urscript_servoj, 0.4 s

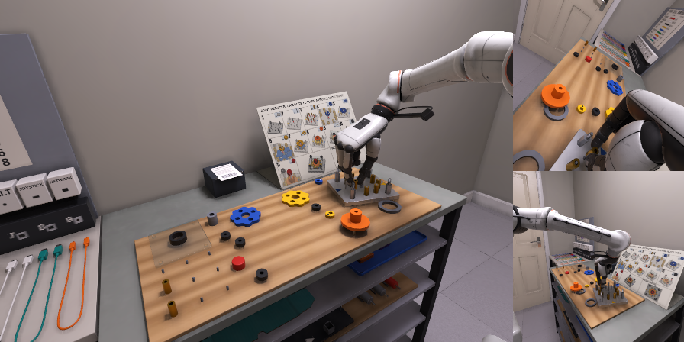R joints 40 28 79 5 104 -146, 562 -253 875, 2 3 -100, 42 91 4, 0, tips 22 50 176, 23 79 177, 9 63 89, -14 60 80, -31 60 72. Torso joints 332. Base. Camera 187 414 1257, 71 -56 -42, -65 -76 -8
servoj([0.7040, 0.4902, 1.3807, 0.0830, 1.8184, -2.5421])
rq_move(255)
set_thumb([0.022, 0.050, 0.176])
set_index([0.023, 0.079, 0.177])
set_middle([0.009, 0.063, 0.089])
set_ring([-0.014, 0.060, 0.080])
set_little([-0.031, 0.060, 0.072])
set_torso([0.332])
set_base([0.000, 0.000, 0.0000])

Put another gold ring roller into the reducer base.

servoj([0.7029, 0.4965, 1.3966, 0.0963, 1.7932, -2.5433])
set_thumb([0.023, 0.061, 0.172])
set_index([0.025, 0.069, 0.174])
set_middle([0.009, 0.064, 0.089])
set_base([0.000, 0.000, 0.0001])
